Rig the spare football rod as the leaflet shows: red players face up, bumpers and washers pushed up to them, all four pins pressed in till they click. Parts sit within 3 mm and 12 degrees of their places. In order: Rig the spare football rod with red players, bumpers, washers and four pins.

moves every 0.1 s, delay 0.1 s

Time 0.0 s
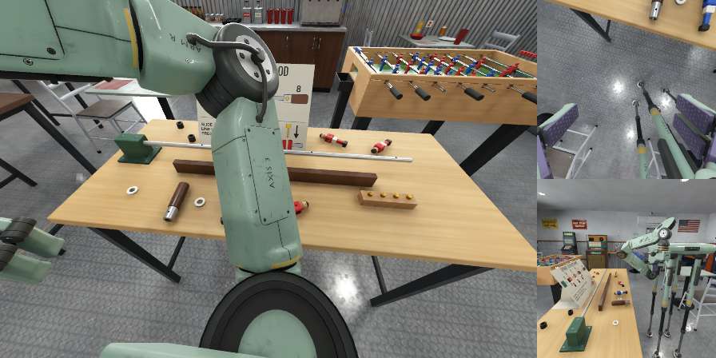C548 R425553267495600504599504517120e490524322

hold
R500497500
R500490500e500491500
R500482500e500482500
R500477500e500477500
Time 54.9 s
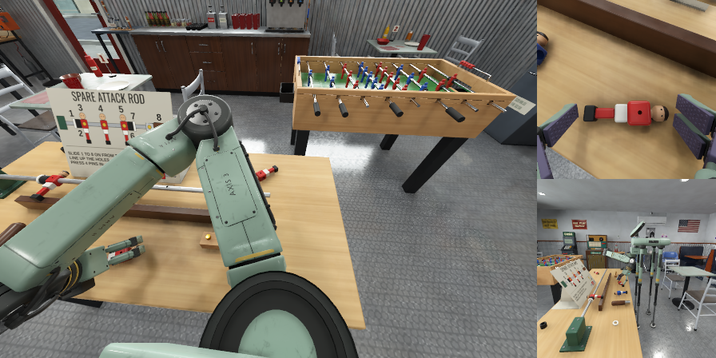C548 R403618295478582553593500538120e473549331

R499507501
hold
hold
R500500500500500500480
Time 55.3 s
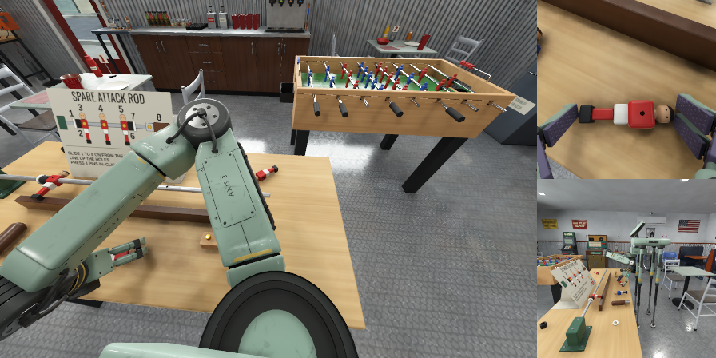C548 R403621296478582553593500538120e472551331

hold
hold
hold
hold
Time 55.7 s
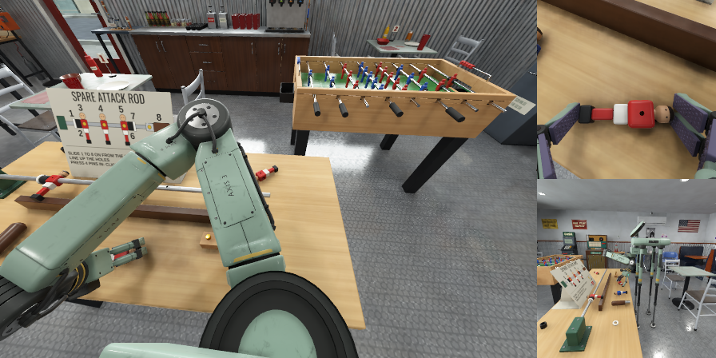C548 R403621296478582553593500538115e472551331

hold
hold
hold
R500487500
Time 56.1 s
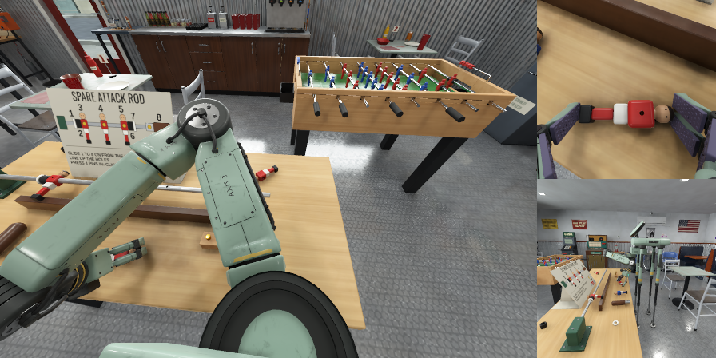C548 R403621296478582553593500538114e472551331

R500473500
R500463500
R500464500
R500477500
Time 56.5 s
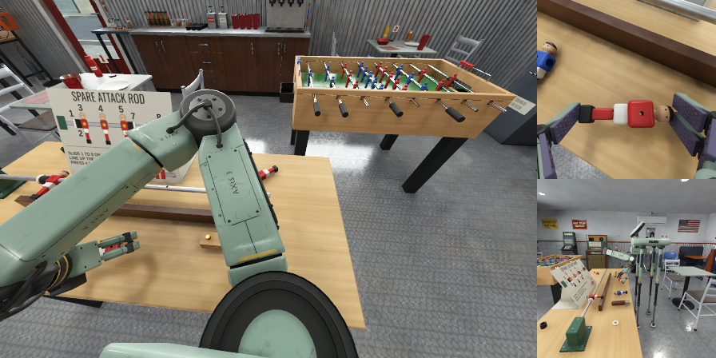C548 R403609296478582553593500538114e475547330

hold
R500499500
hold
R500500500
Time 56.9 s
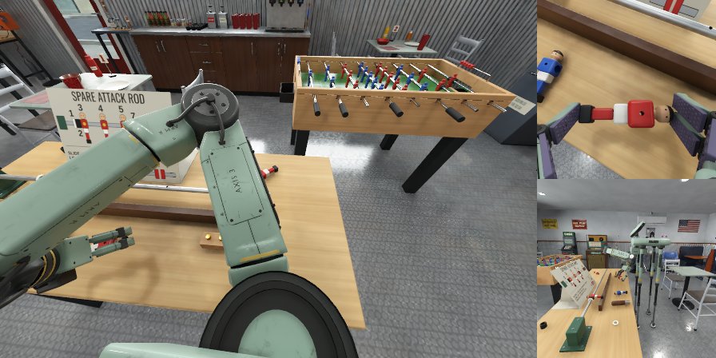C548 R403605296478582553593500538114e476544330

R501500501
R502500503
R504500506500499500500
R506500509
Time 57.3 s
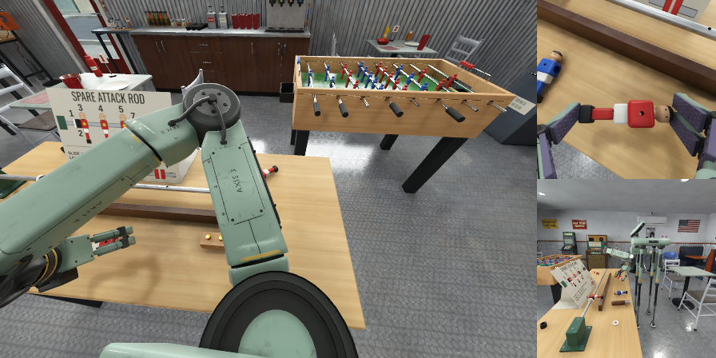C548 R403605296478582553593500538114e477544330

R508499512500499500500
R510498514500499500500
R512498516500498500500
R514498518500497500500
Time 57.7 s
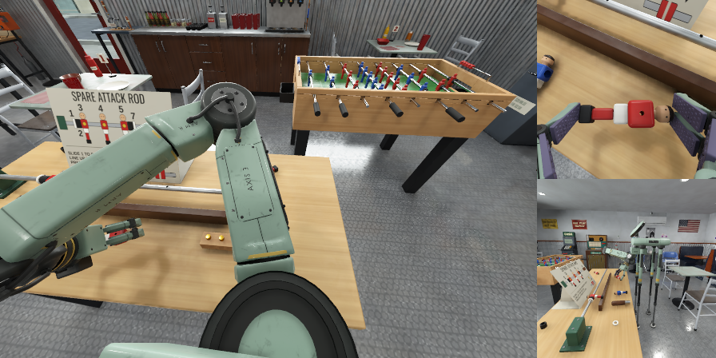C548 R407605302477582553592500540114e484544332

R516497520500497500500
R518496521500497500500
R520496522500496499500
R522496522500495499500
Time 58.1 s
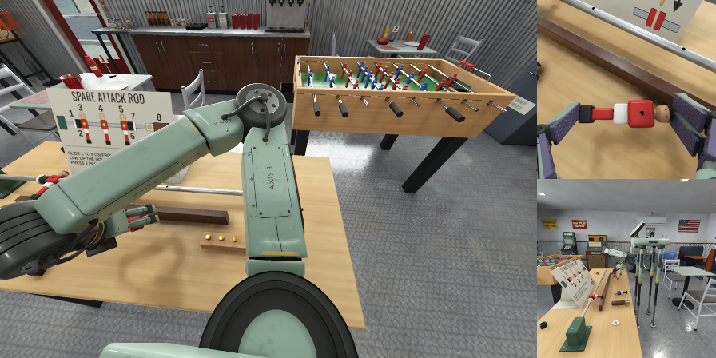C548 R414604310475582551590500544114e497546335

R524495522500495500500e548504499
R526494522500494500500e553504496
R527493522500494500500e555506493
R528493521500493500500e556510490
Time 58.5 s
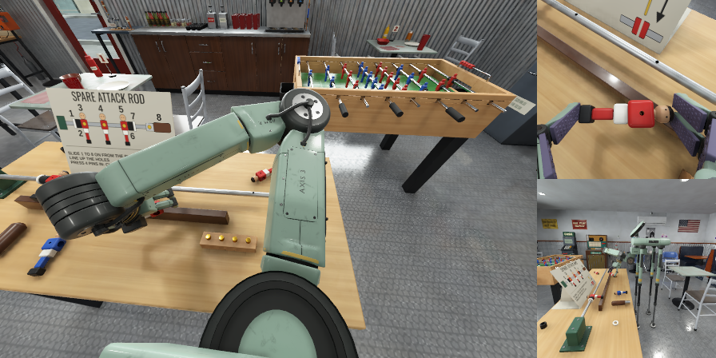C548 R424601319471582549586500552114e517548335

R530492520500492500500e558512486
R531490520500491500500e558515482
R533489519500490500500e558517477
R535489518500489500500e557519472
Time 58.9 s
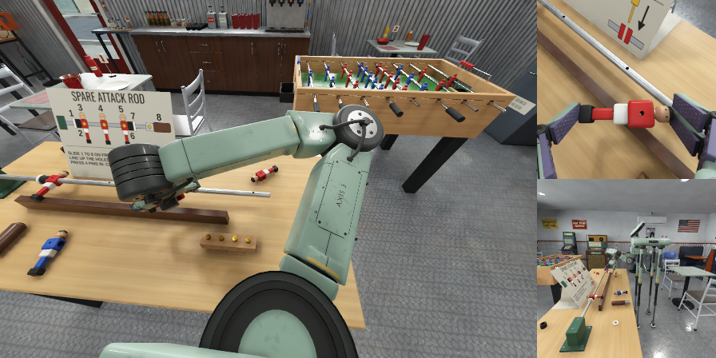C548 R437597328465582545579500562114e541553329

R537487516500488500500e555520467
R539485515500487499500e551522465
R540483514501486499500e547521462
R539483511500486500500e538520463
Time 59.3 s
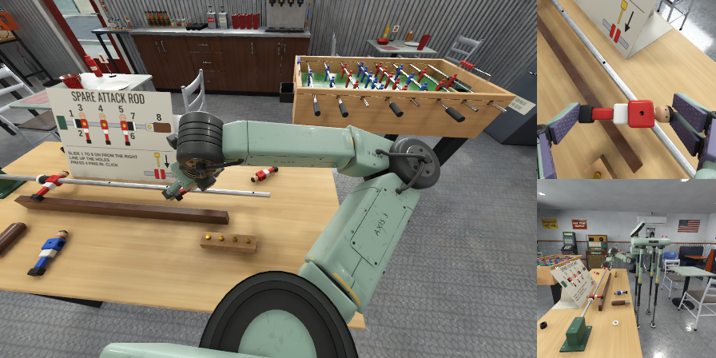C548 R453592334457582538566500575114e565562316

R539482509500486500500e532517464
R540480507500486500500e527513465
R540480505500486499500e524507466
R540479503500486499500e519501468
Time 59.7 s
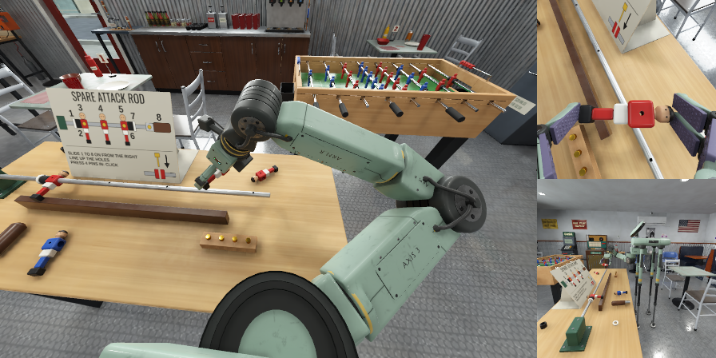C548 R469584338450582529550500587114e579569300

R540477501500486499500e516496469
R539477499500487499500e514493470
R538477497500488500500e511488470
R536477495500488500500e509486472
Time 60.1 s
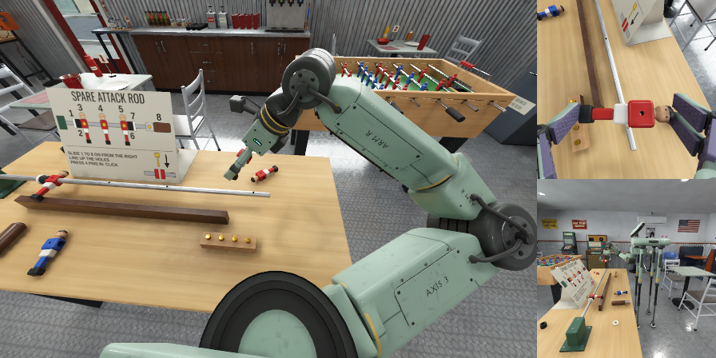C548 R486574338446582519532500595114e586569287

R535477493500489499500e507483473
R532478492500491499500e504481475
R528480492499492499500e503481477
R524483492499493500500e501482480
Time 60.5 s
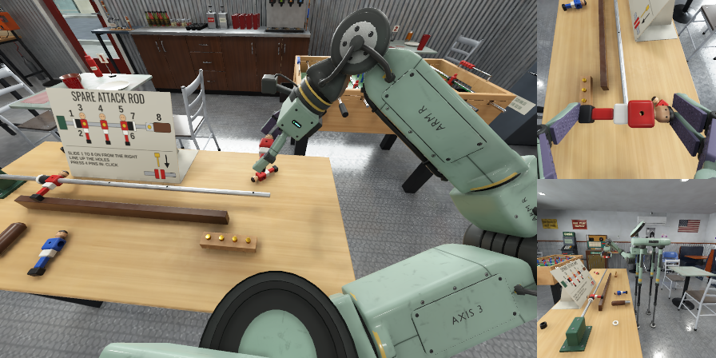C548 R501564335444582511518499598114e590562275

R520485492500494500500e501485481
R516488493500496500500e500488485
R512491495500497500500e499490490
R507495497e499494494
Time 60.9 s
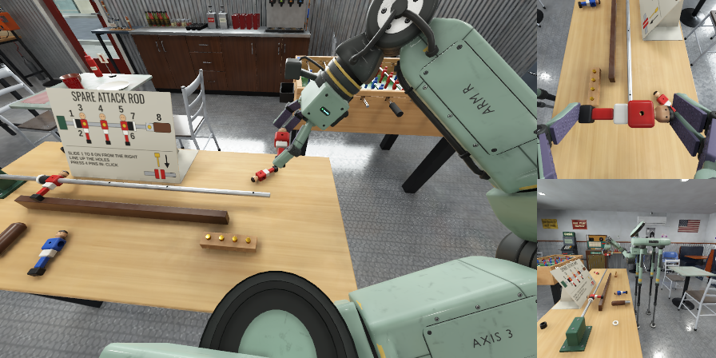C548 R509559332443582506510500599114e590556267

R504498499
R501499500
hold
hold
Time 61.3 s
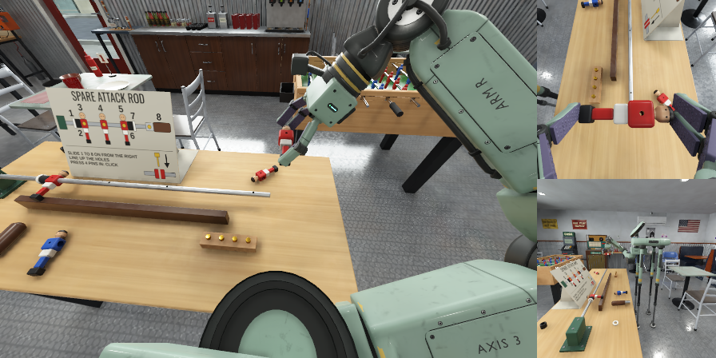C548 R510557331443582505509500600114e590555265

R500517500
R500535500
R500547500
R500551500e506528491
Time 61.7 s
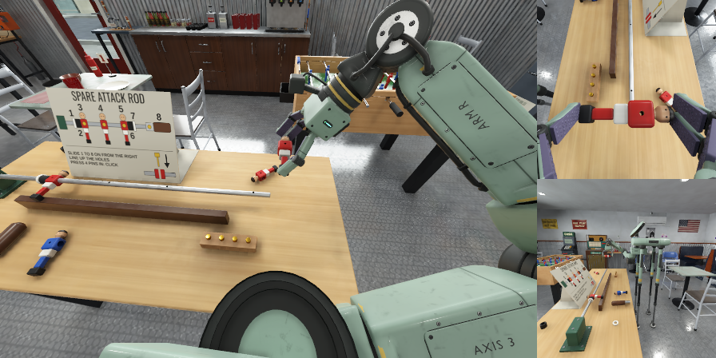C548 R510567331443582505509500600114e591559264

R500554500e506529488
R500554500e504528490
R501554500
R501552499500500499500
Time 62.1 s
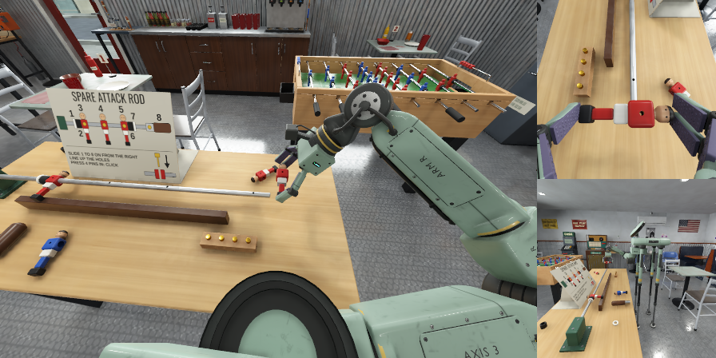C548 R510590331442581505509500600114e594572260

R500548499
R500541500
R500524500
R501509500
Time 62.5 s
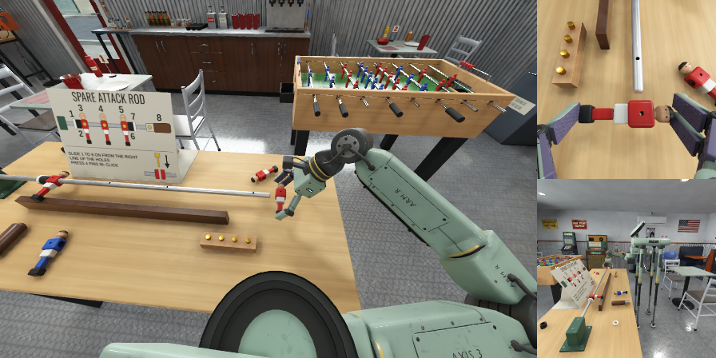C548 R510609331443582505509500600114e594584257

hold
hold
R494499500498500501500
R489499500497500501500
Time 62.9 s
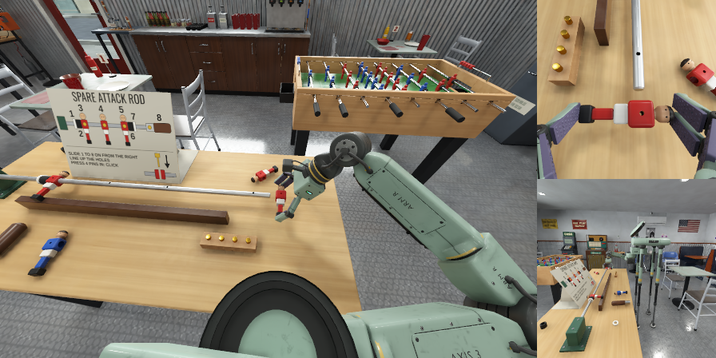C548 R510609331443582505509500600114e594585256

R488499501
R489499501
R488500501
R488500501
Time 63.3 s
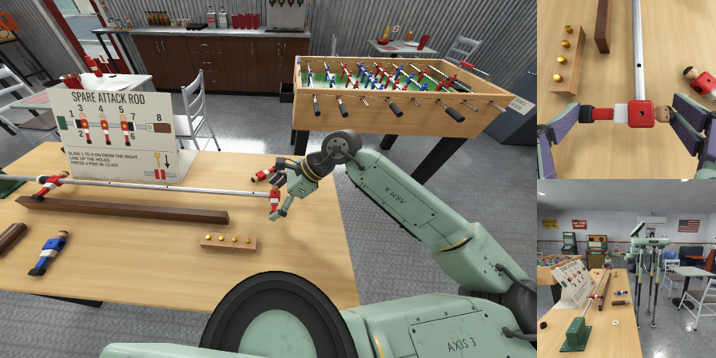C548 R505609331443582503509503600114e594584261

R491500501
hold
hold
hold
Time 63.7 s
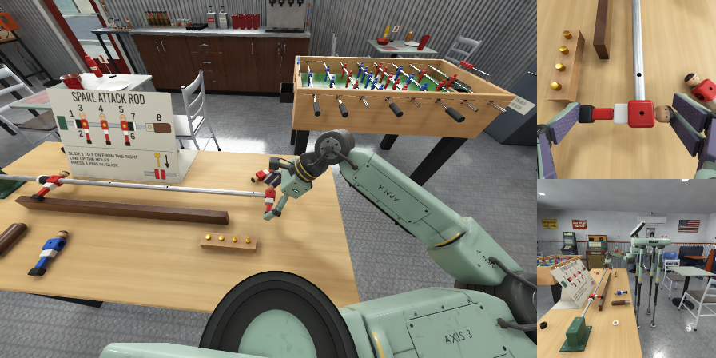C548 R502609332442582503509503600114e593583263

R481500501
R461500503
R448500505e490480544
R444500505e486478548
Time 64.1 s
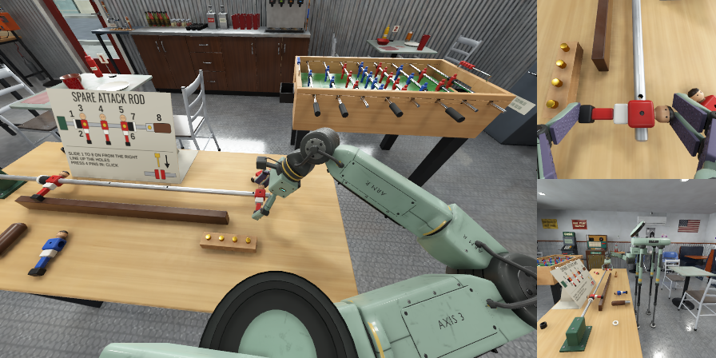C548 R492609332443582503509503600114e592581269

R442499505e481482552
R441499505500500501500e476482554
R441500505
R441500505
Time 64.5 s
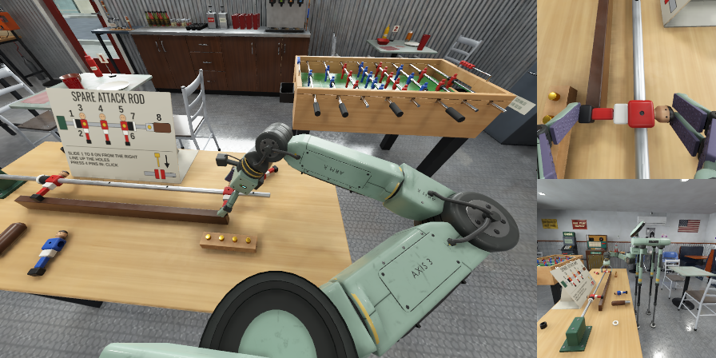C548 R468609334443582502509503600114e585572291

R440499505
R442499505
R440499505
R442500505
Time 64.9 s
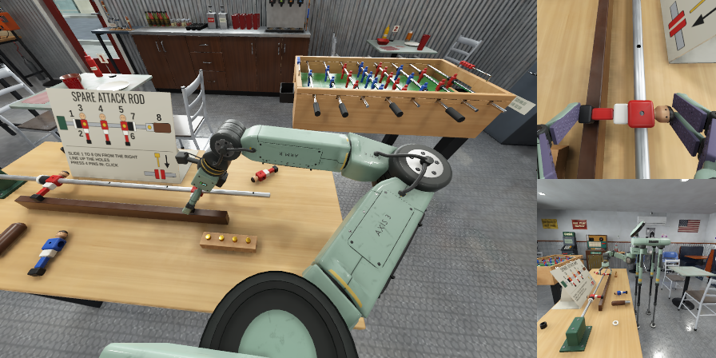C548 R443609337443582502509503600114e568563312

R441499505
R441499505
R441499505
R440500506
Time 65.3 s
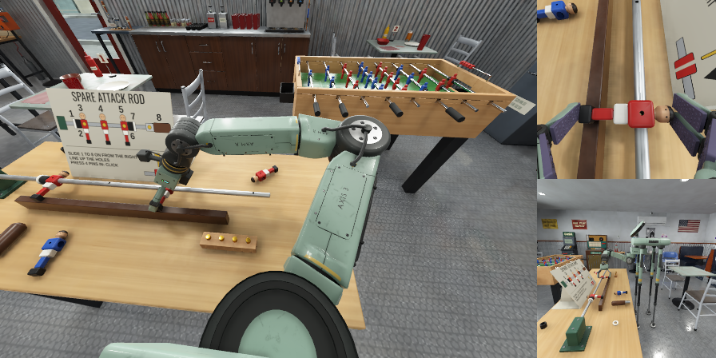C548 R419609339443582503509503600114e547558328

R441500505
R441499505
R445499505
R454499504
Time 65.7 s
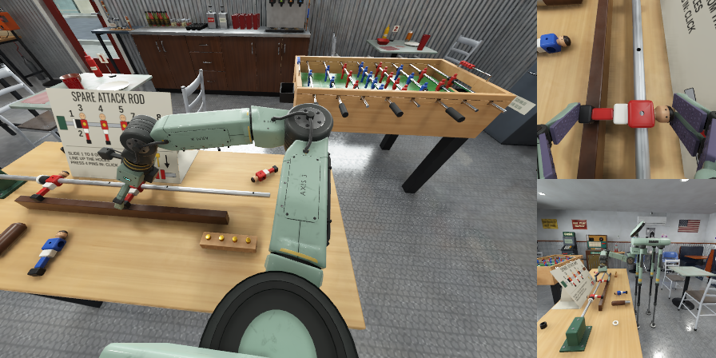C548 R394609341443582503509503600114e522556336

R472500503
R489500501
hold
hold
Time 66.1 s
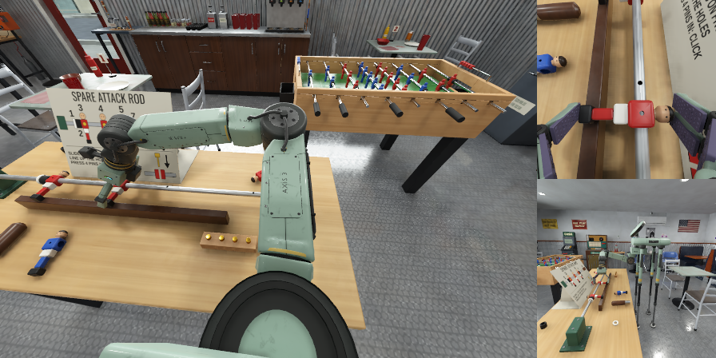C548 R384609342442582503509503600114e510556338

R487500501501500500500
R475500502
R474500502502500499500
R482500502501500500500
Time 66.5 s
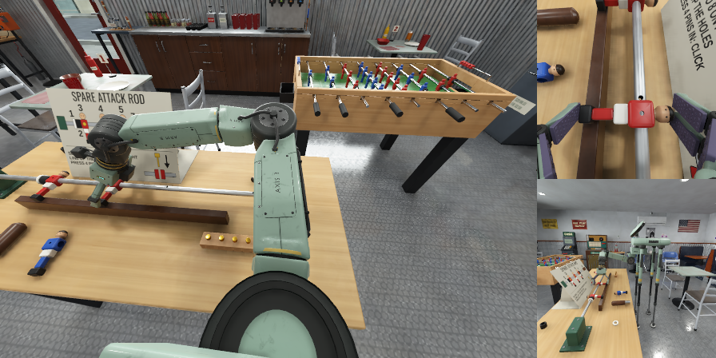C548 R378609342443582504509502600114e505556338

R491499501
R497500500
hold
hold
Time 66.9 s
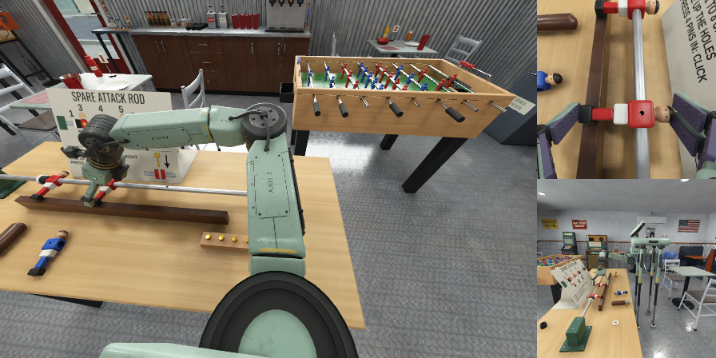C548 R374609343443582504509501600114e500556338

R500500500500500500510
hold
hold
hold
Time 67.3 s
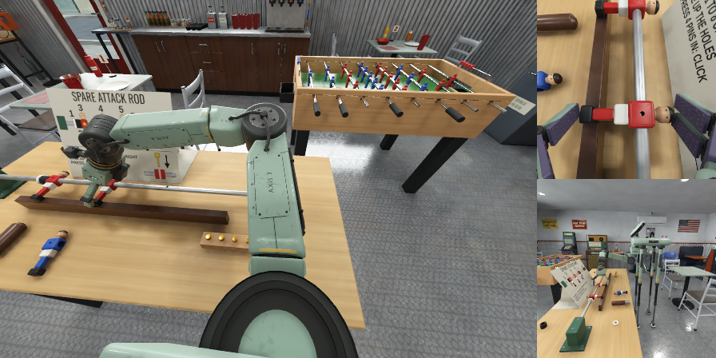C548 R374609343443582504509501600120e500556338

R503492500
R507478500
R515470501503497499500
R523472502508490497500
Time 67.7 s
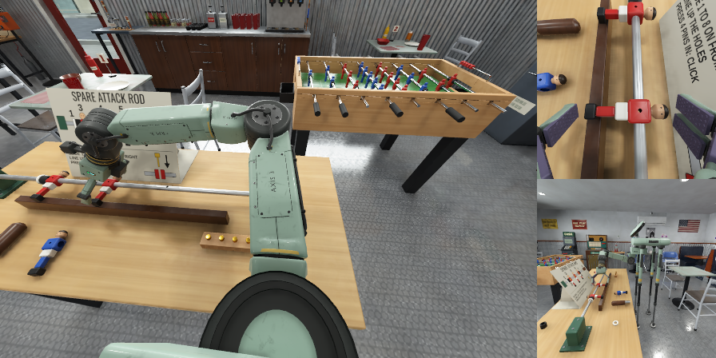C548 R377603343442582504509501600120e502555338

R533480505512484495500
R543485508515480494500
R549490510516478493500
R554493512517476492500
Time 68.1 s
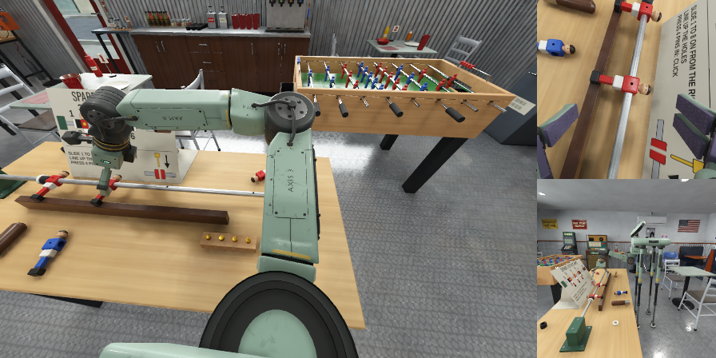C548 R391595345447584507485482597120e512550336

R555496512516476492500
R555498512515477492500
R555499512515477491500
R555499512514476491500
